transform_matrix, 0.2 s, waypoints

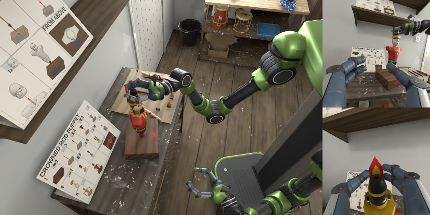R 737 -203 1188, 99 -14 1, -14 -99 1, 26, tips 0 -22 145, 12 21 146, -12 22 146. L 521 131 997, 80 -56 20, -57 -82 1, 46, tips 0 32 146, 12 -31 147, -12 -31 146. Base. Camera 662 423 1877, -6 -60 -80, -99 14 -4
right matrix: -0.008 -0.136 0.991 0.737 0.007 -0.991 -0.136 -0.203 1.000 0.006 0.009 1.188; gripper: 0.026; thumb: 0.000 -0.022 0.145; index: 0.012 0.021 0.146; middle: -0.012 0.022 0.146
left matrix: -0.158 -0.575 0.803 0.521 0.118 -0.818 -0.563 0.131 0.980 0.006 0.197 0.997; gripper: 0.046; thumb: 0.000 0.032 0.146; index: 0.012 -0.031 0.147; middle: -0.012 -0.031 0.146
base: 0.000 0.000 0.000

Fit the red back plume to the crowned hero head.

right matrix: -0.008 -0.136 0.991 0.737 0.008 -0.991 -0.136 -0.202 1.000 0.006 0.009 1.183; gripper: 0.011; thumb: 0.000 -0.009 0.141; index: 0.012 0.011 0.144; middle: -0.012 0.010 0.143
left matrix: -0.158 -0.575 0.803 0.521 0.117 -0.818 -0.563 0.130 0.980 0.005 0.197 0.997; gripper: 0.047; thumb: 0.000 0.033 0.145; index: 0.012 -0.031 0.146
